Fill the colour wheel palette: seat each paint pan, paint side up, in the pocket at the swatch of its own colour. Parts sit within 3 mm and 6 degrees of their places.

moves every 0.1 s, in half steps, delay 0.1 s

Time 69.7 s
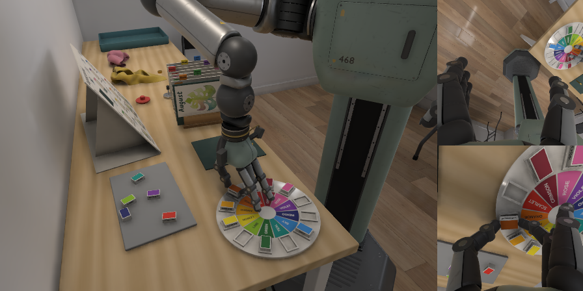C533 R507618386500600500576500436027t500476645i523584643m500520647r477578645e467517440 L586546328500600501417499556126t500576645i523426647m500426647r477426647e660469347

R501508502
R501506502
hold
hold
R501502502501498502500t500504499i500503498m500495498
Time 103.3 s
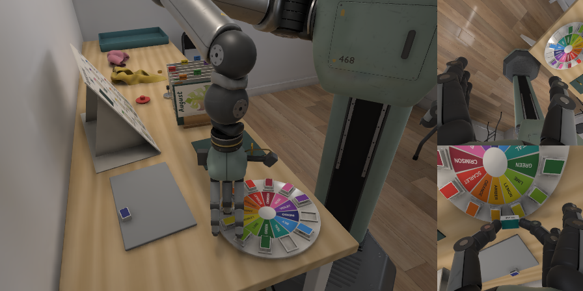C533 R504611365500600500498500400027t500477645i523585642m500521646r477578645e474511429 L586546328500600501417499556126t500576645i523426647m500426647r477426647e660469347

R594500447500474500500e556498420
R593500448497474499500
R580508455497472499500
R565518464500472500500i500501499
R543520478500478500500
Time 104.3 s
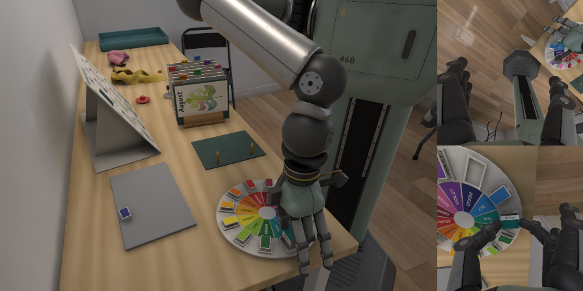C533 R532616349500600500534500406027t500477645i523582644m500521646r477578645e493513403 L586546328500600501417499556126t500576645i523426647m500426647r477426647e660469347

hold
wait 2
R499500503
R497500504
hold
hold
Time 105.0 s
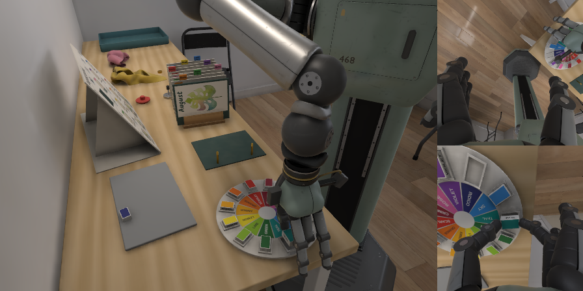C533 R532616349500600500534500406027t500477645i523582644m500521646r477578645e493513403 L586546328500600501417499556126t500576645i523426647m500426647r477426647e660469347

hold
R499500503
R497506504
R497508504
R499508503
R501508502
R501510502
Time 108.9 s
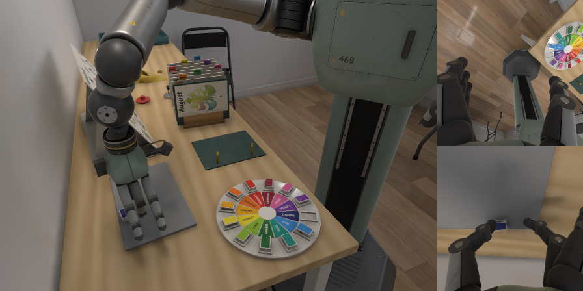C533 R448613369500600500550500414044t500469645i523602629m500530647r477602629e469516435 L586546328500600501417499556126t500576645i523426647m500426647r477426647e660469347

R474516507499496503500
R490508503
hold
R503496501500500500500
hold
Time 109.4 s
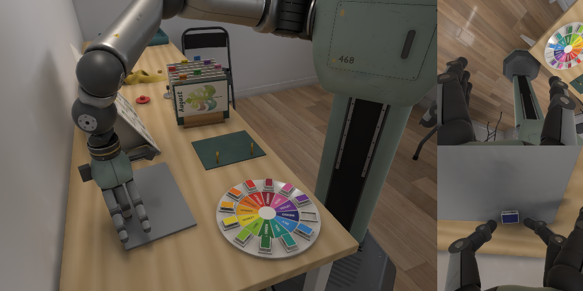C533 R442616370500600500552500415044t500469645i523602629m500530647r477602629e469517435 L586546328500600501417499556126t500576645i523426647m500426647r477426647e660469347

hold
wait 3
R504498500
hold
hold
hold
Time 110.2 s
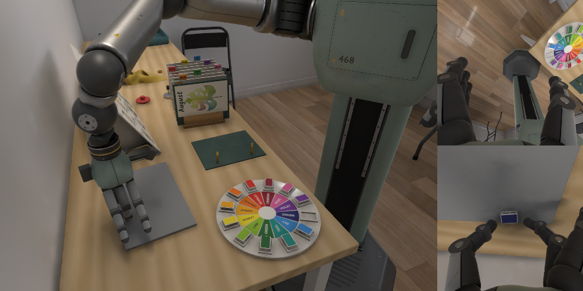C533 R443616370500600500552500415044t500469645i523602629m500530647r477602629e469517435 L586546328500600501417499556126t500576645i523426647m500426647r477426647e660469347

R502506504t500504500m500496500
R502512504500498500500t500505500m500495500
R502516504t500505500m500495500
R501518502t500505500m500495500
Rt500505500m500495500
R503502501t500505500m500495500
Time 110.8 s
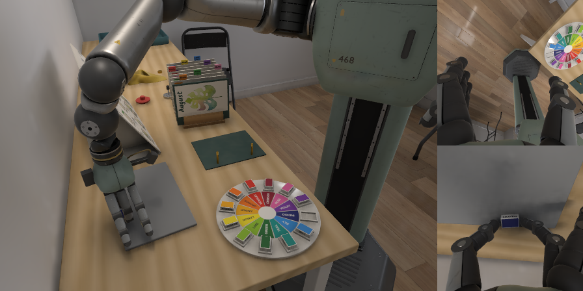C533 R443620370500600500553500415032t500474645i523602629m500524647r477602629e469520434 L586546328500600501417499556126t500576645i523426647m500426647r477426647e660469347

Rt500505500m500495500
Rt500502499m500496499
Rt500505498i500496504m500492497r500496504
R503496501t500506497i500494505m500490496r500494505
R503486501t500508498i500494505m500489497r500494505
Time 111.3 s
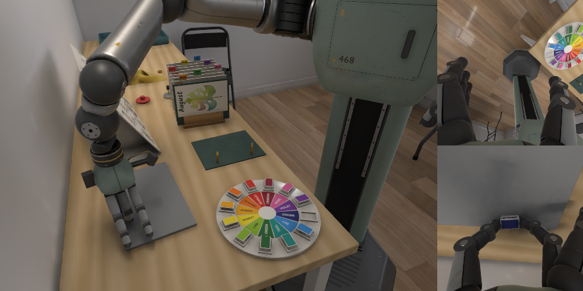C533 R443620370500600500553500415028t500476645i523602630m500521647r477602630e469520435 L586546328500600501417499556126t500576645i523426647m500426647r477426647e660469347

R503476501i500494505m500490497r500494505
R513464503500494500500i500494505r500494505
R528458502500488500500t500507498i500493505r500493505
R552466500500482500500
R574480500500480500500
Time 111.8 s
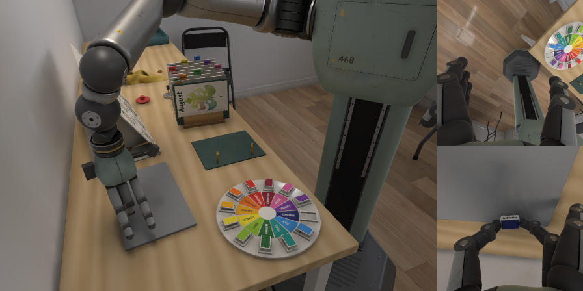C533 R447612370500600500558500419027t500477645i523591639m500521646r477591639e469515437 L586546328500600501417499556126t500576645i523426647m500426647r477426647e660469347

R593490497500478500500i500496502r500496503
R606496497500478500500i500496503r500495503
R609500498500480500500i500495503r500496502
R609500498502480499500r500499500
R608500496502478499500i500500499r500499501e513490473
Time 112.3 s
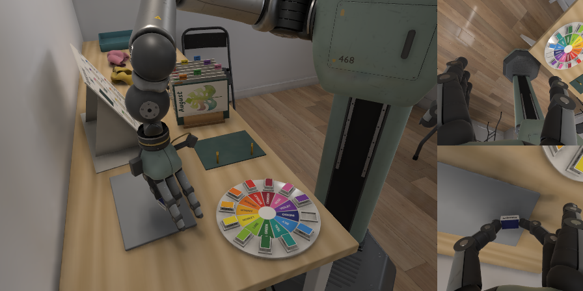C533 R470611369499600500572500430027t500477645i523586642m500521646r477585642e469513439 L586546328500600501417499556126t500576645i523426647m500426647r477426647e660469347

R611498497500478500500i500500499r500497502
R609498498500478500500i500498501r500497501
R609498498499478498500i500495503r500502499
R609500498501480497500i500495503r500501499
R611500497502478499500i500497501r500499500e531492446
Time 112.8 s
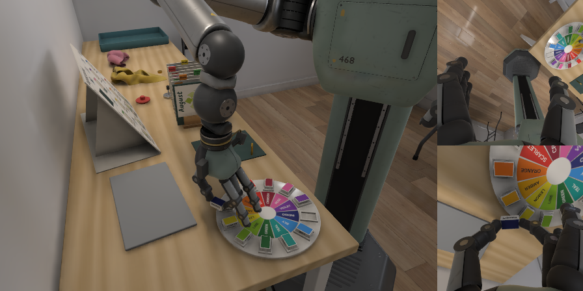C533 R502611368500600500586500448027t500477645i523581644m500521646r477585642e474511428 L586546328500600501417499556126t500576645i523426647m500426647r477426647e660469347

R609500498500478500500r500500499e536490443
R609498498499478498500r500498501e537494445
R609498498499480498500i500499500r500496502e545500439
R607500499500478500500e550502436
R594508499500478500500e546502445
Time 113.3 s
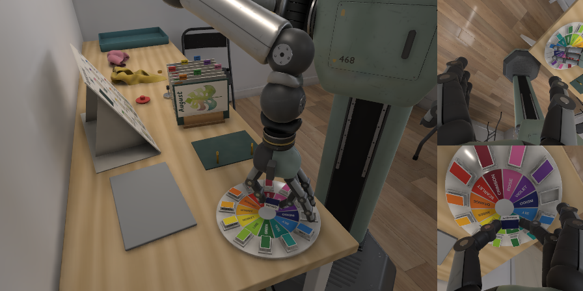C533 R529611367500600500593500464027t500477645i523579645m500521646r477582643e483509415 L586546328500600501417499556126t500576645i523426647m500426647r477426647e660469347

R574516500501480497500
R550516501501482497500
R528514502500486500500
R512510501
R503506501
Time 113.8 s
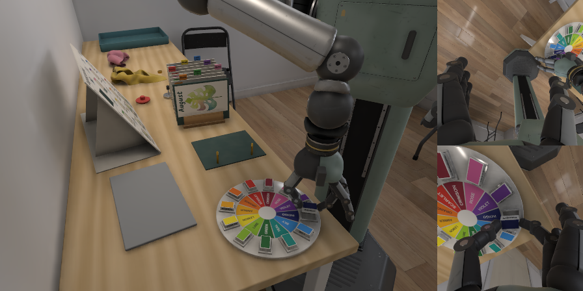C533 R546615366500600500598500481027t500477645i523578645m500521646r477579645e493511404 L586546328500600501417499556126t500576645i523426647m500426647r477426647e660469347

R499502503499500498500
hold
R499498503
hold
hold
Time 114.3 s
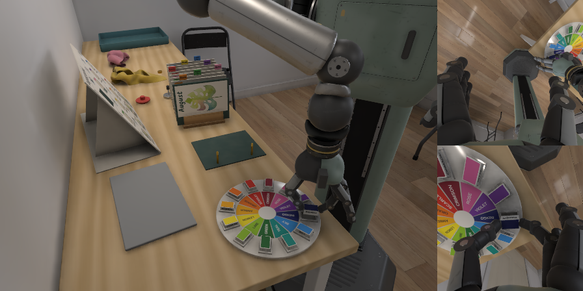C533 R547615366500600500598500482027t500477645i523578645m500521646r477579645e492512404 L586546328500600501417499556126t500576645i523426647m500426647r477426647e660469347

hold
R499498503
R497500504
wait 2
R501498502
hold
R501500502
R499506503
R499510503498498501500
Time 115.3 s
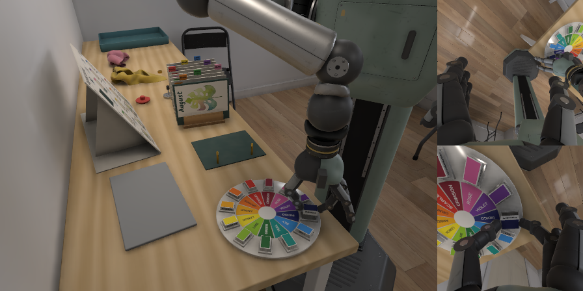C533 R546616366500600500598500482027t500477645i523578645m500521646r477579645e492512404 L586546328500600501417499556126t500576645i523426647m500426647r477426647e660469347

R500510500
R501508502
R499508503
R499508503
R499506503
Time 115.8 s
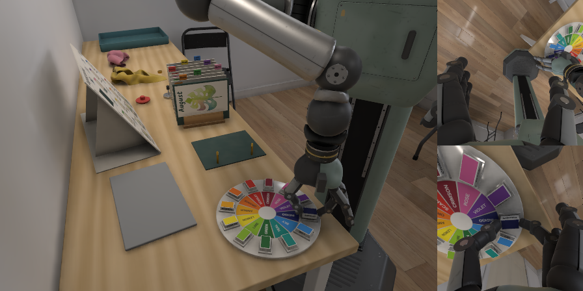C533 R546619366500600499599500483027t500477645i523578645m500521646r477579645e492514403 L586546328500600501417499556126t500576645i523426647m500426647r477426647e660469347

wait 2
R501500502t500506498m500491497r500499500
Rt500503499m500496499
Rt500499500m500501500r500501500
Rr500501500
R499498503t500499500
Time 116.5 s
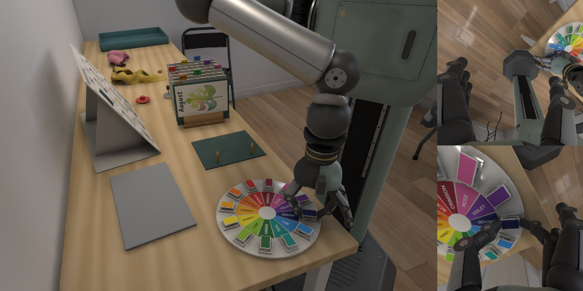C533 R546620366500600499599500483028t500477645i523578645m500522647r477579645e492514403 L586546328500600501417499556126t500576645i523426647m500426647r477426647e660469347

R499494503t500499500m500501500
R499486503t500498500m500502500
R499478503t500494500i500505498m500506500r500504498
R500466504t500491500i500514492m500508500r500512493
R499456507t500489500i500517491m500510500r500517489
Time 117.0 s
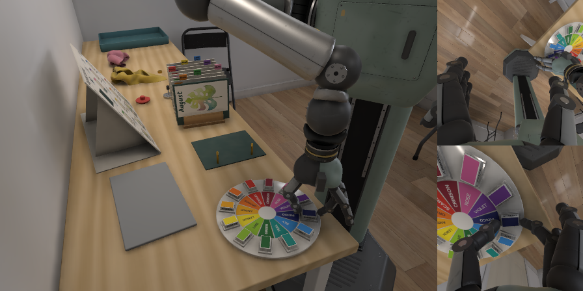C533 R546616367500600499599500483036t500473645i523580644m500527647r477581644e492511404 L586546328500600501417499556126t500576645i523426647m500426647r477426647e660469347

R497450515i500516490r500516489e497462520
R493444522503500501500i500511492r500512491e494462523
R492438524i500507494r500507494e490466528
R491434527e487462536
R492430524m500501500r500502498e493450539
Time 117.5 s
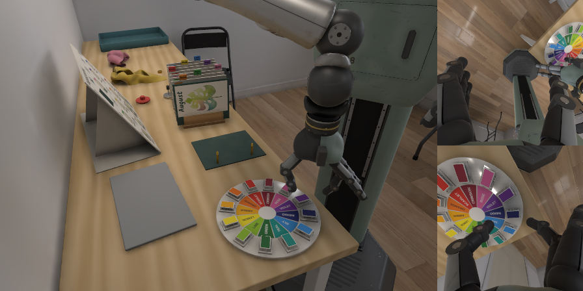C533 R545603370500600500599500483053t500464645i523598633m500535647r477600631e490504410 L586546328500600501417499556126t500576645i523426647m500426647r477426647e660469347

R495434521500500500500e503438541
R497454515i500504496r500501499e507454530
R498476510e501478515
Ri500503498
R498498501
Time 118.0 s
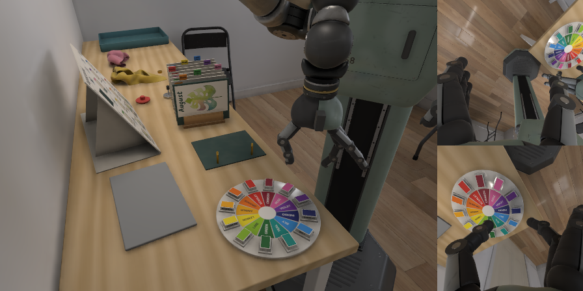C533 R544590375500600500599500483055t500463645i523599633m500535647r477602629e490492418 L586546328500600501417499556126t500576645i523426647m500426647r477426647e660469347

Ri500504496
hold
hold
hold
hold
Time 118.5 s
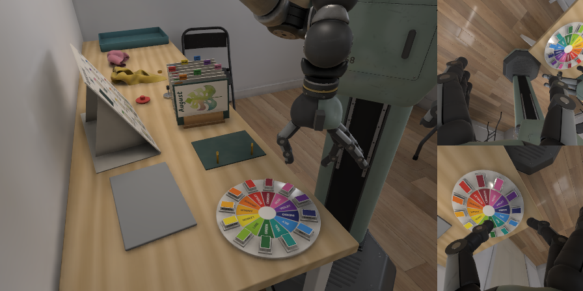C533 R543590375500600500599500483055t500463645i523602629m500535647r477602629e490492418 L586546328500600501417499556126t500576645i523426647m500426647r477426647e660469347

hold
hold
hold
hold
hold
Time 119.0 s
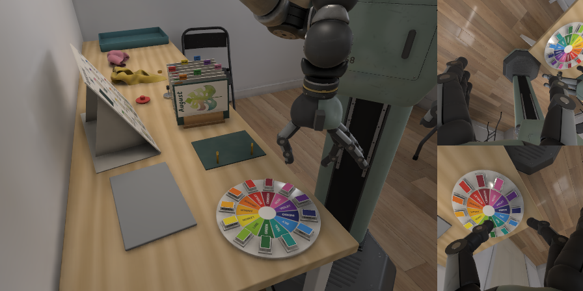C533 R543590375500600500599500483055t500463645i523603629m500535647r477602629e490492418 L586546328500600501417499556126t500576645i523426647m500426647r477426647e660469346

hold
hold
hold
hold
hold
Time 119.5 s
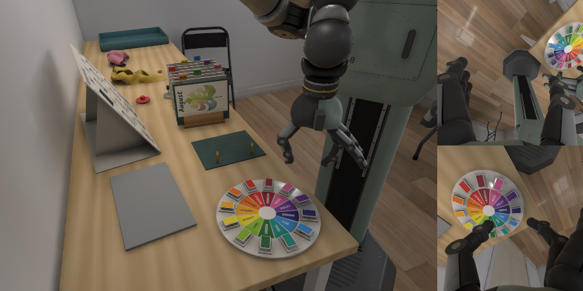C533 R543590375500600500599500483055t500463645i523603629m500535647r477602629e490492418 L586546328500600501417499556126t500576645i523426647m500426647r477426647e660469346

done
